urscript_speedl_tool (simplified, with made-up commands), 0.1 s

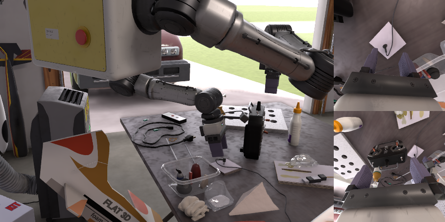R 366 289 1128, 0 100 0, -35 0 -94, 94. L 180 483 1027, 24 97 -9, -35 0 -94, 54. Base. Camera 553, 0 32 95, 100 -1 0

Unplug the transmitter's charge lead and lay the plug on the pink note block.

right: speedl(in_tool([0.000, 0.000, 0.000, 0.00, 0.00, 0.00]), a=5)
right: rq_move(1)
left: speedl(in_tool([0.008, 0.000, -0.171, -0.01, -0.02, -0.01]), a=5)
left: rq_move(13)
set_base([0.000, 0.000, 0.00])
